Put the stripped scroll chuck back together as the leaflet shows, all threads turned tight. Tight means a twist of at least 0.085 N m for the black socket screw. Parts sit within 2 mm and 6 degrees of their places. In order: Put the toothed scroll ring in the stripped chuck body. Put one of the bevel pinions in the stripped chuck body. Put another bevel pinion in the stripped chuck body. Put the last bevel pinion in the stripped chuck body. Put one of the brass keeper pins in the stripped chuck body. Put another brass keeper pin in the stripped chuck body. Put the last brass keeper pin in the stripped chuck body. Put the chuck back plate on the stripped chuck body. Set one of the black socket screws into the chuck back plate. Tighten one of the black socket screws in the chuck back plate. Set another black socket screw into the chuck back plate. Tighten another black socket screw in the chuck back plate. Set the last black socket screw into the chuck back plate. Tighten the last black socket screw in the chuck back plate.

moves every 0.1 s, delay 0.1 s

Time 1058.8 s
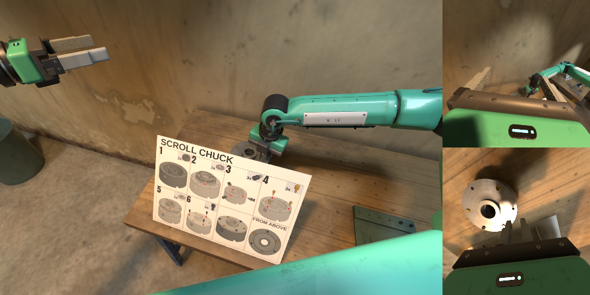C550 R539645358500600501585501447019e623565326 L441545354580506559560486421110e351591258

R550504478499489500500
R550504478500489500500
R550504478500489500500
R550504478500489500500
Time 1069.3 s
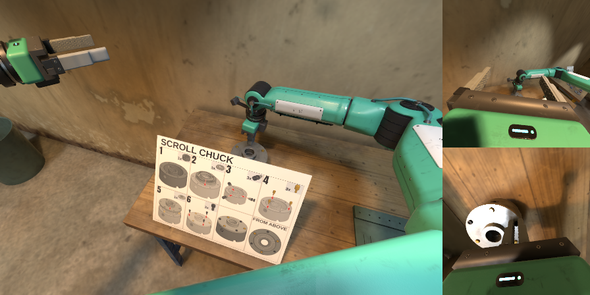C550 R530654388500600499559501581009e604581334 L441545354580507559560486421110e351591258

R501499499500558499500
R501499499500558499500
R501499499500558499500
R501499499500558499500e497504500
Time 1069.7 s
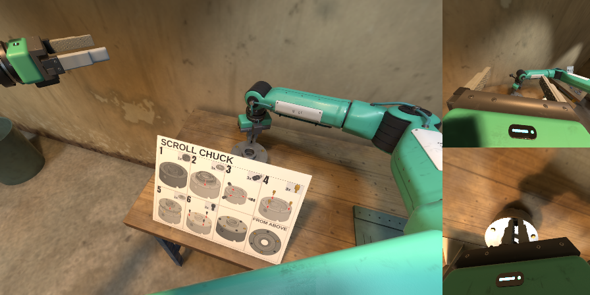C550 R530654389500600499600501508009e604584334 L441545354580507559560486421110e351591258

R501498499499558499500
R500498499499558499500
R500498499500557499500
R500498499500557499500
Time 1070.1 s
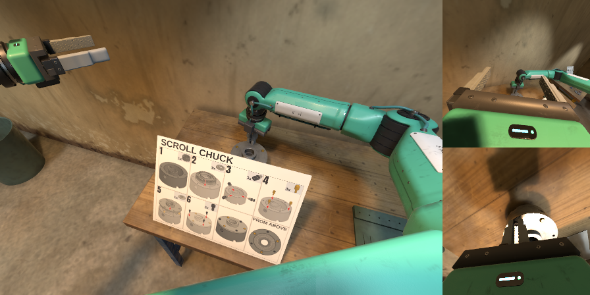C550 R530655388500600499571499430009e604587333 L441545354580507559560486421110e351591258

R500498499500558499500
R500498499500558499500
R500498499500554499500
R500498499500534500500
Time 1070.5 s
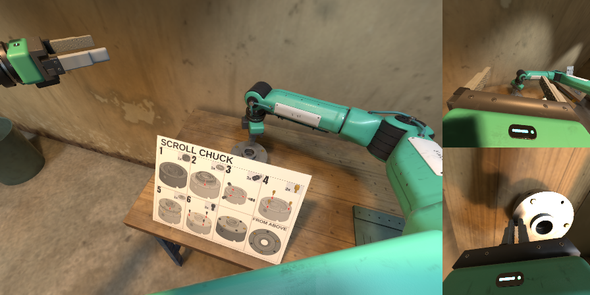C550 R530655388500600499494499400009e604590332 L441545354580507559560486421110e351591258

R500498499500513500500
hold
hold
R500498499500492501510
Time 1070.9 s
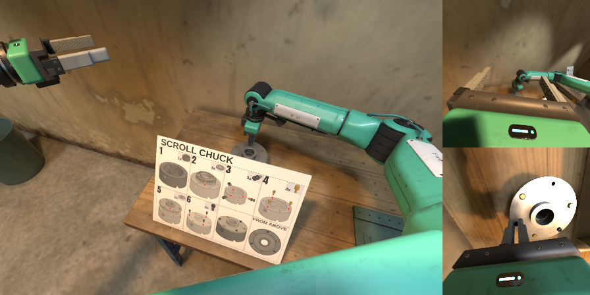C550 R530655388500600499464499407009e604592331 L441545354580507559560486421110e351591258

R500498499500482501508
R500499499500465501500e499492504
R500500499501450501500
R501499499501442501500
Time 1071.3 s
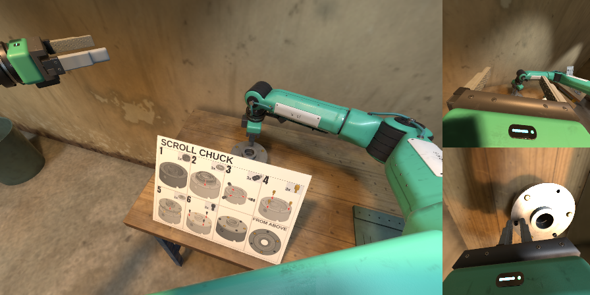C550 R530654388499600499492499400017e604590332 L441545354580506559560486421110e351591258

R501499499500440501500
R501499499500440500500
R501500499501441501500
R500499499501440501500
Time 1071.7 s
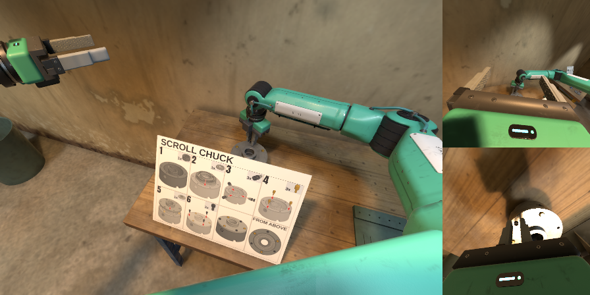C550 R530654388500600499570499429017e604587333 L441545354580507559560486421110e351591258

R501499499500440501500
R500499499500440501500
R500499499500441501500
R500499499501440501500e497493504
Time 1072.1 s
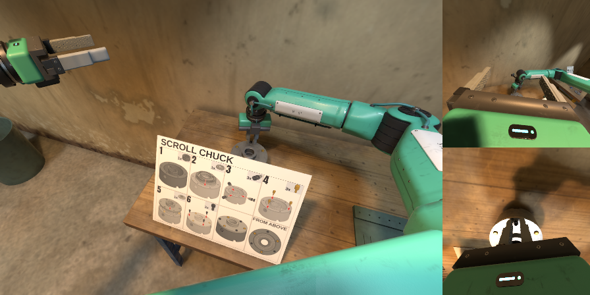C550 R530654388500600499600500509017e604584334 L441545354580506559560486421110e351591258

R500499499501440501500
R501499499500440501500
R501499499500441501500
R500499499500441501500
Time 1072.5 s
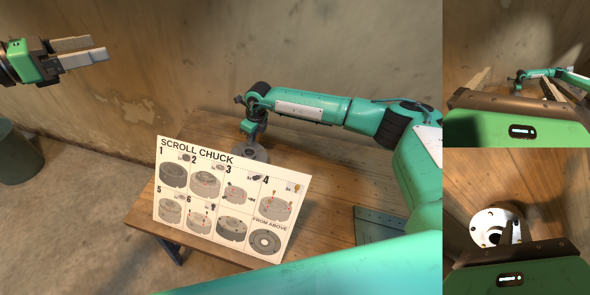C550 R530654388500600499565501576017e604581335 L441545354580506559560486421110e351591258

R500499499500440501500
R500499499500440501500
R501499499500440501500
R501499499500440501500e497494503
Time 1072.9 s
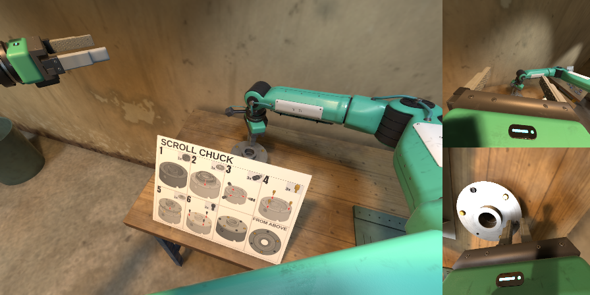C550 R530654388500600499472501596017e604580335 L441545354580506559560486421110e351591258

R501499499500441501500
R500499499500441501500
R500499499500440501500
R500499499500440501500
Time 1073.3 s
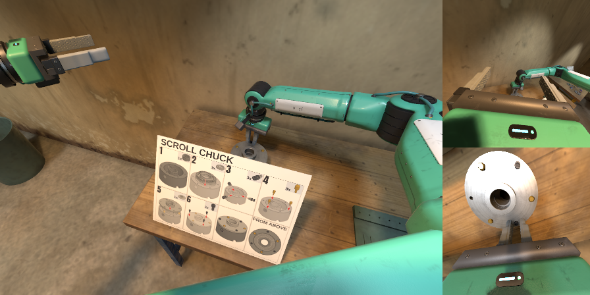C550 R530654388500600499408501540017e604577336 L441545354580506559560486421110e351591258

R500499499500440501500
R500499499500440501500
R501499499500445501500
R501499499500465501500e498495502
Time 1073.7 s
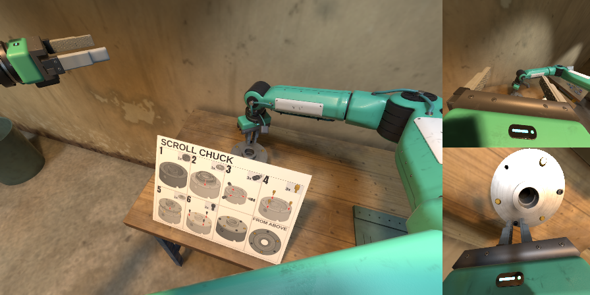C550 R530654388500600499407500464017e604576336 L441545354580506559560486421110e351591258

hold
R500499499501498500500
hold
R501499499500500500500
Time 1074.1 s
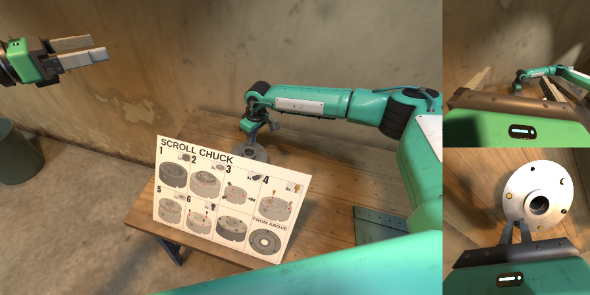C550 R530654388500600499429499429017e604574337 L441545354580507559560486421110e351591258

hold
hold
R500499499500508500483
R500499499500518500500
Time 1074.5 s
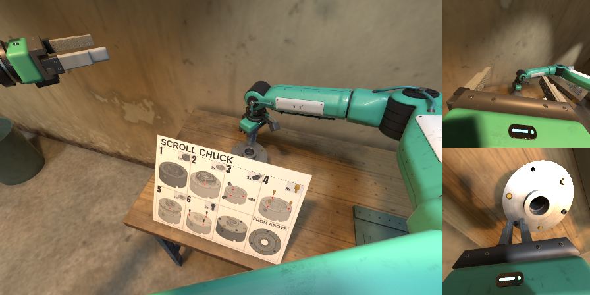C550 R530654388500600499429499429017e604574337 L441545354580507559560486421110e351591258

R500499499500535500500
R500499499500551499500
R500499499500558499500
R500499499500559499500
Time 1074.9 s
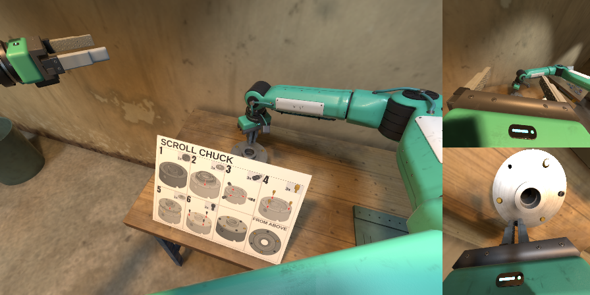C550 R530654388500600499404500470008e604575336 L441545354580507559560486421110e351591258

R500499499500560500500
R500499499500560499500
R500499499500560499500
R500499499500560499500
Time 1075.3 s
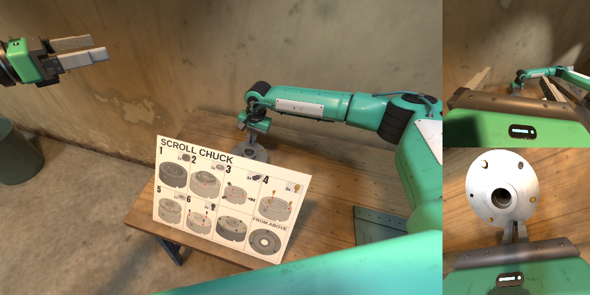C550 R530654388500600499416501555008e604578336 L441545354580507559560486421110e351591258

R500499499500560500500
R500499499500559500500e498503500
R500499499500559499500
R500499499500560499500
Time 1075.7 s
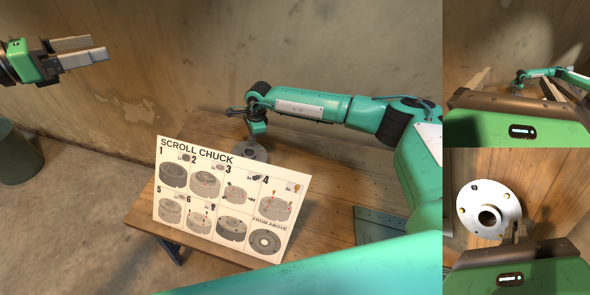C550 R530654388500600499489501599008e604580335 L441545354580507559560486421110e351591258

R500499499500560499500
R500499499500559499500
R500499499500560499500
R500499499500560499500
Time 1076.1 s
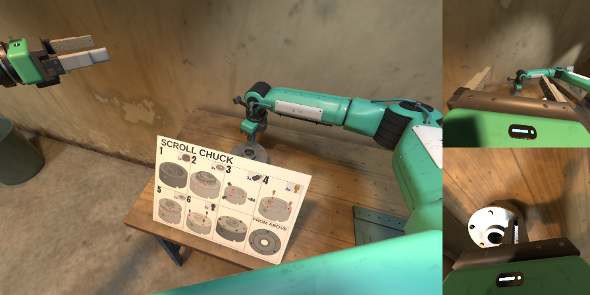C550 R530655388500600499561501579008e604582334 L441545354580507559560486421110e351591258

R500498499500560500500
R500498499500559499500e498504500
R500498499500559499500
R500498499500560499500
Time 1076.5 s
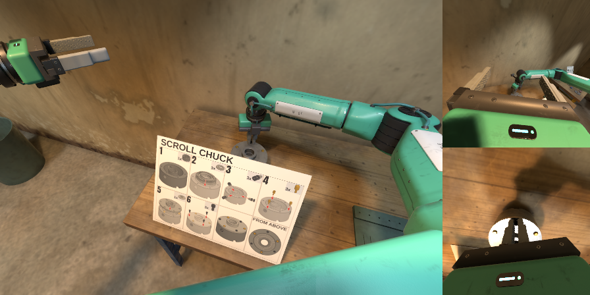C550 R530654388500600499600500492008e604584334 L441545354580507559560486421110e351591258

R500498499500560499500
R500498499500560499500
R500498499500560499500
R500498499500560499500
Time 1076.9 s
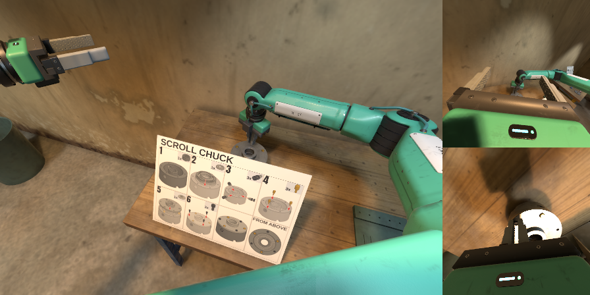C550 R530654388500600499557499418008e604587333 L441545354580507559560486421110e351591258

R500498499500559499500
R500498499500555500500e497504500
R500498499500536500500
hold
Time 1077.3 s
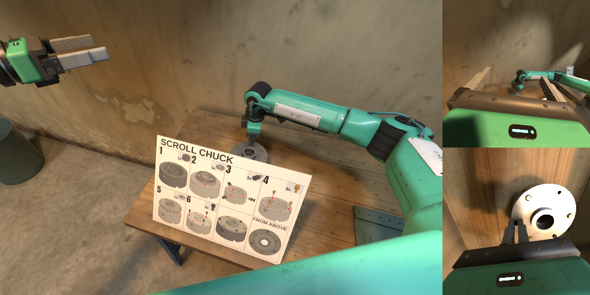C550 R530654388500600499476499403008e604590332 L441545354580507559560486421110e351591258

hold
hold
R500498499500492500510
R500498499500482500509
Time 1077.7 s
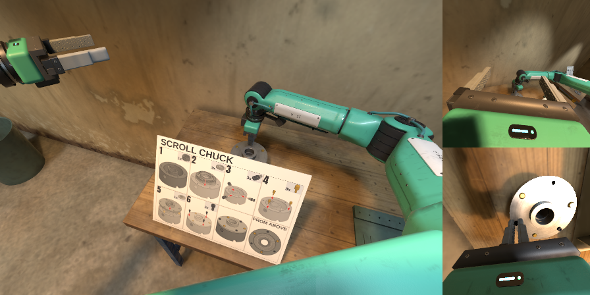C550 R530655388500600499464499407008e604590332 L441545354580507559560486421110e351591258

R500498499500465501500
R501500499500449501500
R501500499500442501500
R501499499500441501500
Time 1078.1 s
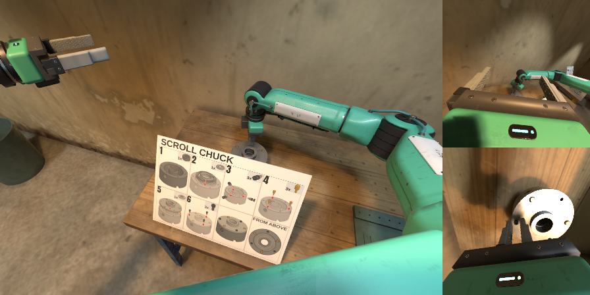C550 R530654388500600499512499401017e604589332 L441545354580506559560486421110e351591258

R501499499501440501500
R501500499501440501500
R500499499500440501500
R500499499500440501500
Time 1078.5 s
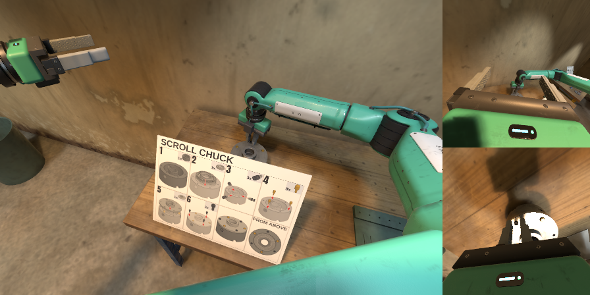C550 R530654388500600499584500446017e604586333 L441545354580506559560486421110e351591258

R500499499501440501500
R501499499501441501500e499491503
R501499499500441501500
R501499499500440501500
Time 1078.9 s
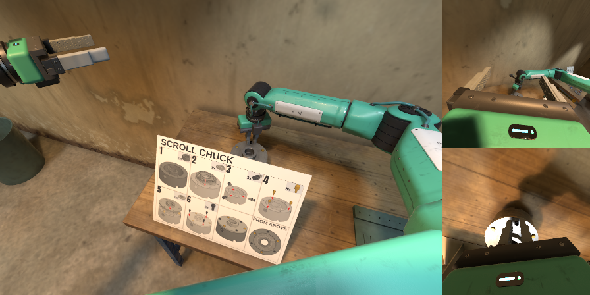C550 R530655388500600499595500530017e604583334 L441545354580506559560486421110e351591258

R500499499500440501500
R500499499500440501500
R500499499500441501500
R501499499500441501500
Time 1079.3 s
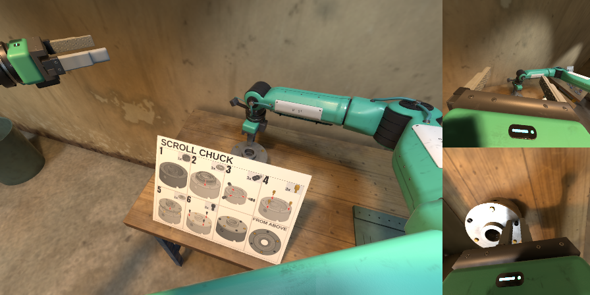C550 R530655388500600499537501593017e604581335 L441545354580507559560486421110e351591258

R501499499500440501500
R501499499501440501500
R500499499500440501500
R500500499500440501500
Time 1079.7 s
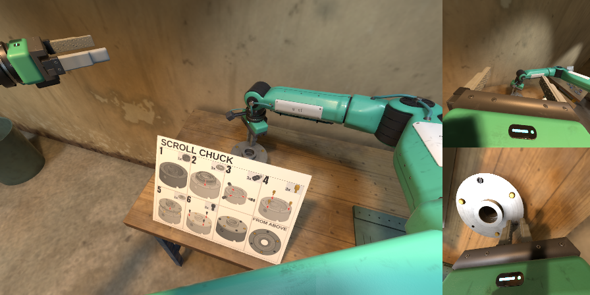C550 R530655388500600499452501588017e604579335 L441545354580506559560486421110e351591258

R500500499500440501500e497494503
R501499499500441501500
R501498499500441501500
R501499499500440501500
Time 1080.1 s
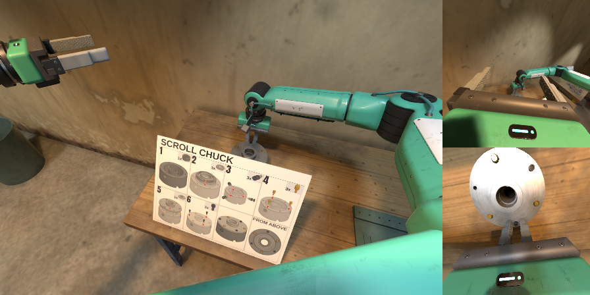C550 R530655388500600499404500529017e604577336 L441545354580506559560486421110e351591258

R500499499500440501500
R500499499500444501500
R500499499500465501500
R501499499500487500500
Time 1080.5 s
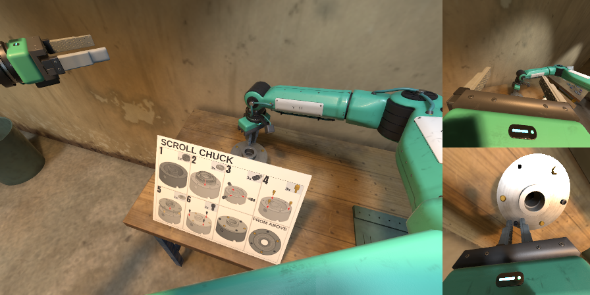C550 R530655388500600499422499438017e604575336 L441545354580506559560486421110e351591258

hold
hold
R500499499501508500483
R500499499501518500500
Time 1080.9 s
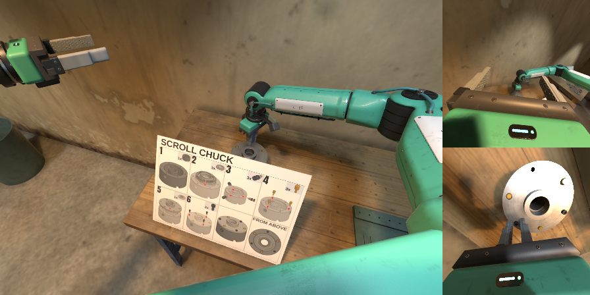C550 R530655388500600498429499429017e604575336 L441545354580506559560486421110e351591258

R500499499500535500500
R500499499499551500500
R500499499500559499500e497502501
R500499499500560499500
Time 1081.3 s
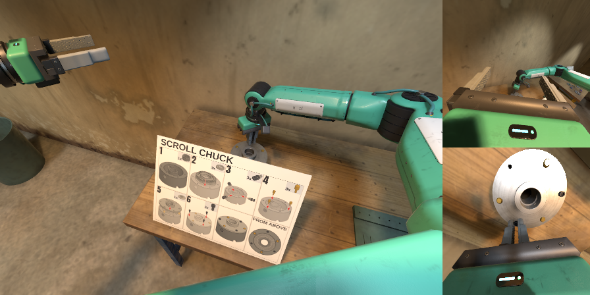C550 R530655388500600499404499470009e604576336 L441545354580507559560486421110e351591258

R500499499500559499500
R500499499500559499500
R500499499500560499500
R500499499500560500500
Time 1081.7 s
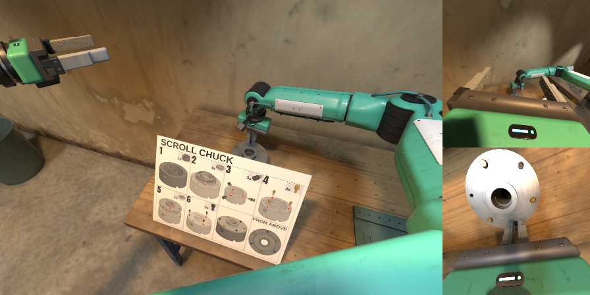C550 R530655388500600499416501554009e604578336 L441545354580507559560486421110e351591258

R500499499500560500500
R500499499500560499500
R500499499500559499500e497503501
R500499499500560499500
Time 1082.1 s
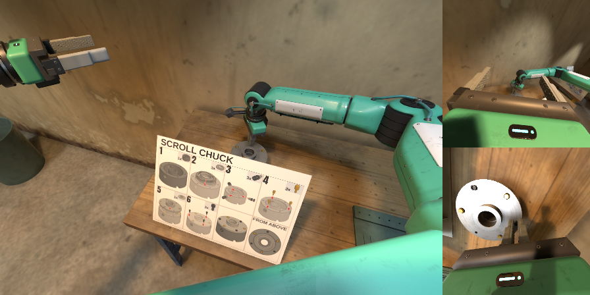C550 R530655388500600499489501599009e604580335 L441545354580507559560486421110e351591258

R500499499500560500500
R500499499500560500500
R500499499500560499500
R500499499500560499500
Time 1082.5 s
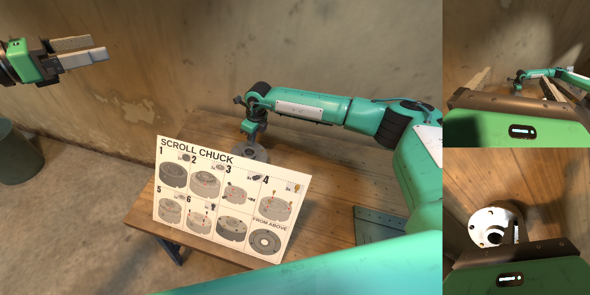C550 R530655388500600499570501572009e604582334 L441545354580507559560486421110e351591258

R500499499500559499500
R500499499500559499500
R500499499500560499500
R500499499500560499500e497504500
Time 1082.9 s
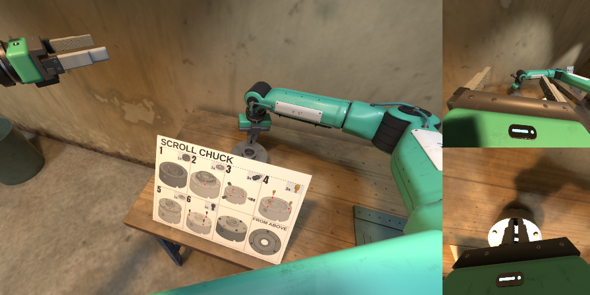C550 R530655388500600499600500492009e604585334 L441545354580507559560486421110e351591258

R500498499500560499500
R500498499500560499500
R500498499500560500500
R500498499500560500500
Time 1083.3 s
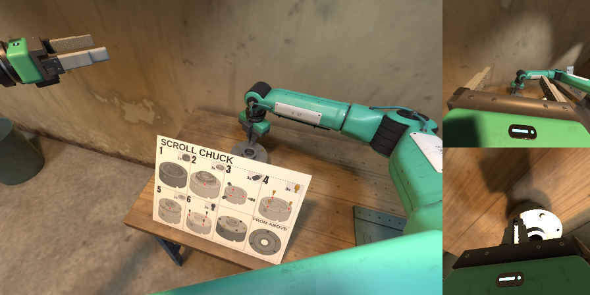C550 R530655388500600499557499418009e604587333 L441545354580507559560486421110e351591258

R500498499499559499500
R500498499499555499500
R500498499500535500500
R500498499500514500500
